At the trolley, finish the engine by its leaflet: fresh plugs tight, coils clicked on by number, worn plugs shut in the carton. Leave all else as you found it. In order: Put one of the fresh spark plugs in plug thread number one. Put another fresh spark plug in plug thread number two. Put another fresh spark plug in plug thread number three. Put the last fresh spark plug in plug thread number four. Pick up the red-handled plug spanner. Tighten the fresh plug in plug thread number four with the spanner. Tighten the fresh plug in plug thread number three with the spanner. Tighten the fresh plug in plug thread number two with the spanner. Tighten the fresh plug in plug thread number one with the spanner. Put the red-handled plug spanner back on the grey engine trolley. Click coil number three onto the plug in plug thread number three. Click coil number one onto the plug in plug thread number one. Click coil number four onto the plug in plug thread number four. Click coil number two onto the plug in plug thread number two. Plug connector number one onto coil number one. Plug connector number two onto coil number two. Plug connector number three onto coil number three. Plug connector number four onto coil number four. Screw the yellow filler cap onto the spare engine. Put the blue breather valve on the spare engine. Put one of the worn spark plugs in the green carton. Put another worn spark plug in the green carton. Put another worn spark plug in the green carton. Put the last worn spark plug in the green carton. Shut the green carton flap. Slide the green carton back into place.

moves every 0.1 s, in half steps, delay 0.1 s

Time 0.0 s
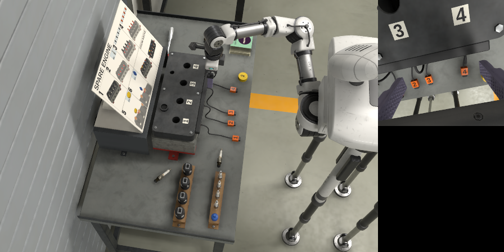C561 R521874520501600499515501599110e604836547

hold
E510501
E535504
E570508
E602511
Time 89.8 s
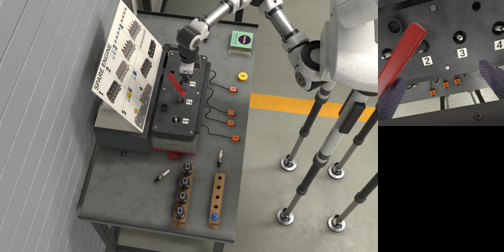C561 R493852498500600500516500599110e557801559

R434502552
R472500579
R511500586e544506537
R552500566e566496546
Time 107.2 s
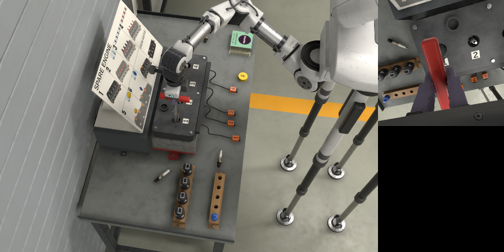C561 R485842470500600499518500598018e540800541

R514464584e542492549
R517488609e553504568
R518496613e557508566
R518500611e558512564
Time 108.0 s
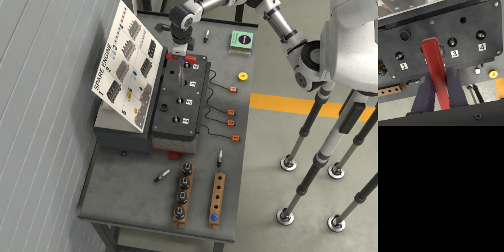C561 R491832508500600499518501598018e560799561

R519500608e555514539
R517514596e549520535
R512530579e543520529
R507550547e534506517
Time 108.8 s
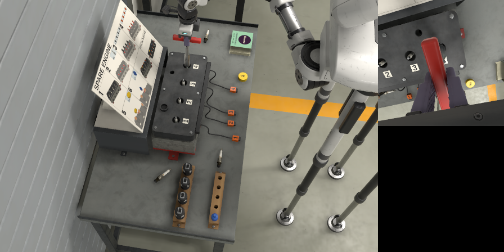C561 R496843536500600500518500598018e576804572

hold
R500518500
R500540500
R500544500
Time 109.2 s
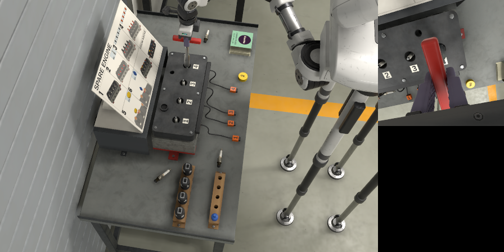C561 R496844536500600500518500598018e576805572

R502530499
R502512499
R500512500
hold
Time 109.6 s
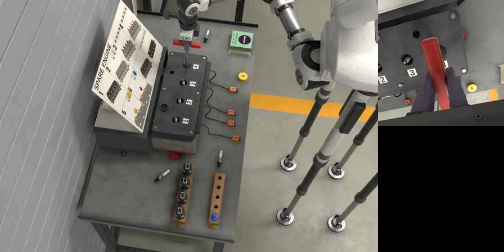C561 R496850536499600500518500598018e577808573

hold
R499498498
R499486498e500486496
R500484500
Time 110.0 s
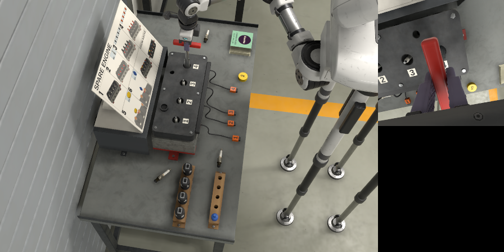C561 R496850536500600500518500598018e576808573

hold
hold
hold
R499506498
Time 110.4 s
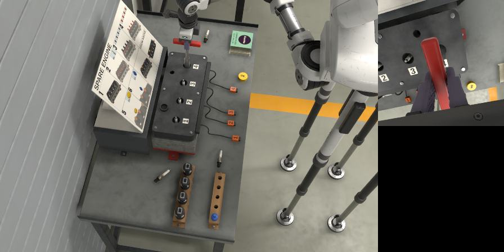C561 R496848536500600500518500598018e577807573

R499512498
R497516499
R498516501
hold
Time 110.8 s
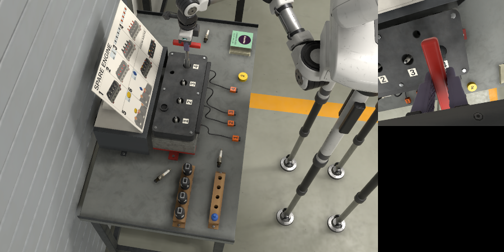C561 R496850535500600500518500598018e576808573

hold
hold
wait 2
R500504500
R500508500
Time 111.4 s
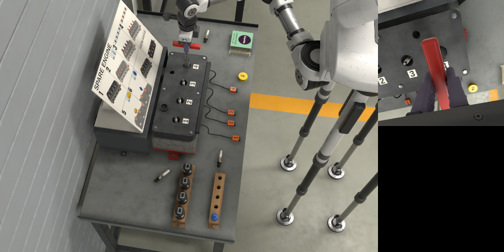C561 R496851535500600499518501598018e576809573

hold
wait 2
R500500500500500500526
hold
hold
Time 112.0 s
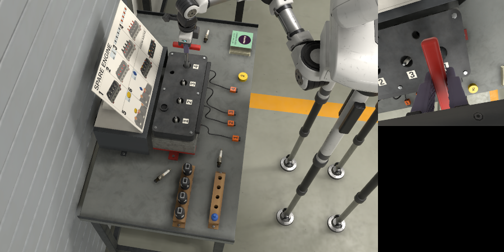C561 R496853535500600499518501598018e576809574

hold
hold
hold
hold
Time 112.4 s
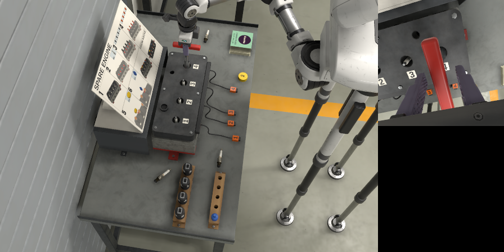C561 R496853535500600499518501598044e576809574

hold
R500466500
R501434502500502500500e500466489
R501418502500516500500e501454485
R501428504500532500500e503454484
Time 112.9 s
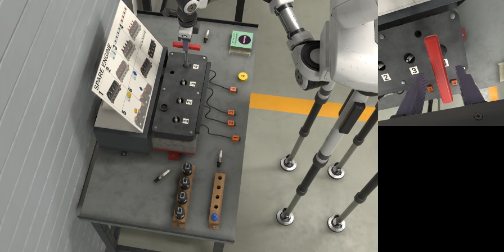C561 R496844536500600499519501598044e576806573

R501458508499548498500e504466488
R502490512498560494500e506478493
R504508511495564491500e503488497
R503508509492564490500e504494499
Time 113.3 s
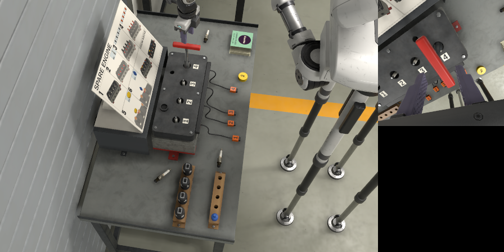C561 R496837537502600498553500585044e577799570

R505508509489564489500e504500500
R503508509484562487500e506504504
R503508509478560487500e507510508
R503508507472558487500e511520513
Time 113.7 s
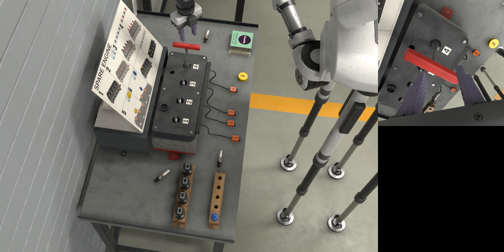C561 R497839539508599487585500553044e577798570

R504508505465554487500e515530518
R501506504461550487500e521540522
R500504504454546491500
R499504503449540494500
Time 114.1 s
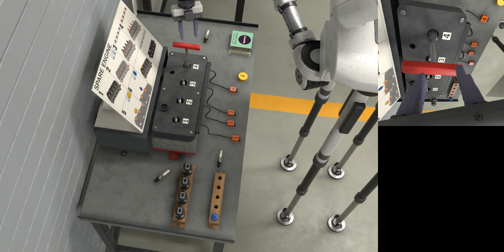C561 R497840540507591459598500517044e580804573

R500502504444534498500e534564528
R497500503442530500500
R498498505439524503500
R497496503436518507500e528610517
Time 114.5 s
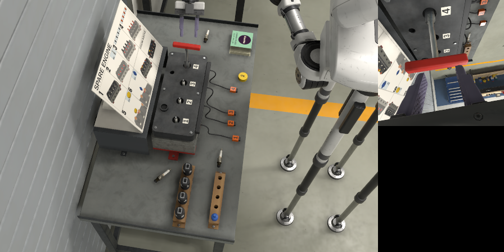C561 R497840541493564423600500491044e589822580

R498496505437514508500e513644506
R498498505437510508500e500664489
R500522506437506508500e497666474
R500548506444504510500e496652461
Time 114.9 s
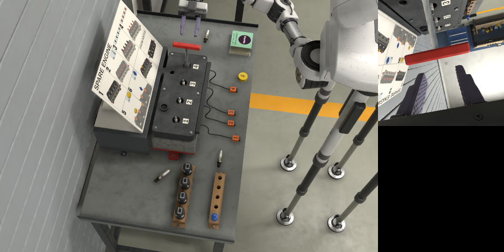C561 R497839542484529406599500483044e591845580

R500582504464502507500e499626458
R500602500484500502500
R498604490
R496592478498500501500
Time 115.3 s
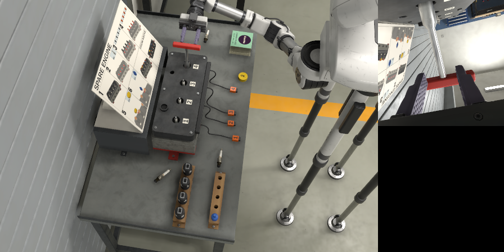C561 R497857542482506402598500482044e590871573

R494560460
R492528450
R494506462
hold
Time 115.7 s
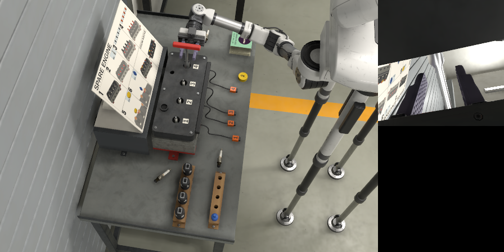C561 R495867534482505402598500482044e591880568

hold
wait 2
R500500500500500500460
R500500500500500500460
R500500500500500500460
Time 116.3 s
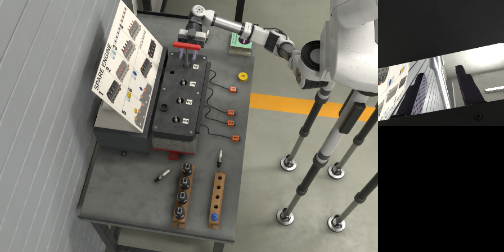C561 R495867533482506402598500482044e591880568

hold
R500500500500500500463
hold
hold
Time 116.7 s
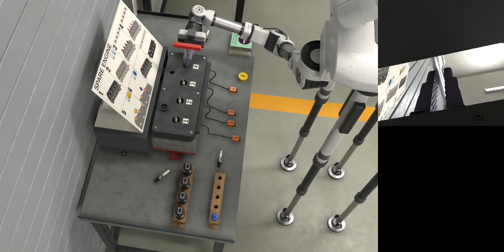C561 R495867533482506402598500482011e591880568

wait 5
R500468500e498480511
R500434500e496466518
R500404500e492454524
R500402504504500500500
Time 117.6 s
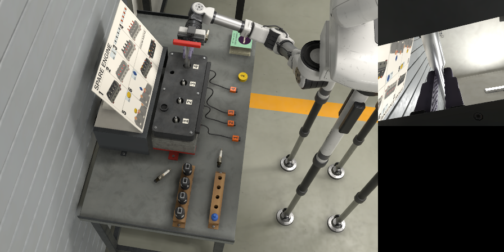C561 R495861534482506402598500482011e591877570

R499438526524498495500
R498486552544498492500
R497526572556498490500
R496548576560498490500e489412523
